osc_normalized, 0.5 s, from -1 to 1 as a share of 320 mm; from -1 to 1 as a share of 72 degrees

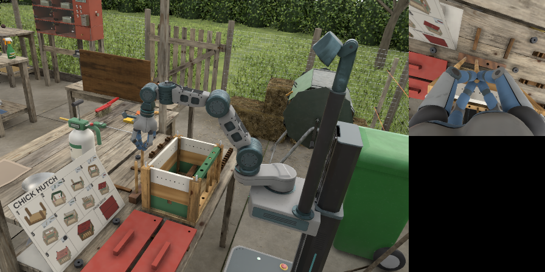R 680 171 258, 12 3 -99, -49 -87 -9, 7, tips 0 -13 156, 13 0 157, 0 13 157, -13 0 156. Base. Camera 57 1245 950, 26 -85 -45, -94 -33 8

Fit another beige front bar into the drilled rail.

[-0.080, -0.008, 0.223, -0.001, -0.005, 0.022, 1.00, 0.000, 0.000, 0.000, 0.000, 0.000, 0.000, 0.000, 0.000, 0.000, 0.000, 0.000, 0.000, 0.000, 0.000, 0.000]
